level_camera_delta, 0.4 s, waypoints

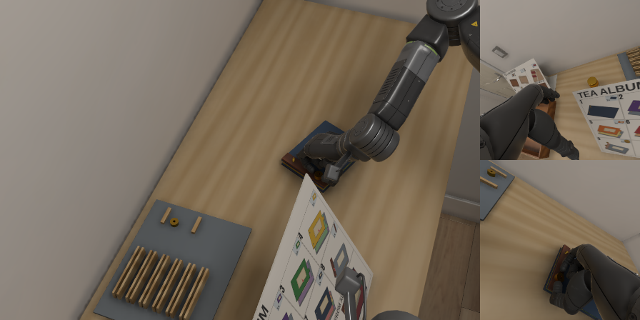R 144 1090 838, 0 100 0, -73 0 69, 10, tips 18 29 107, 17 65 108, 7 43 74, -10 40 66, -21 39 59. L 31 797 240, 0 100 0, 99 0 13, 96, tips 15 12 123, 21 -106 124, 4 -106 125, -13 -107 122, -28 -104 102. Base. Camera 1116, -2 78 63, 100 2 0

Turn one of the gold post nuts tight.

R501503500500501501493t500505500i501495500m500500500l501500500 L500500499 B500500500
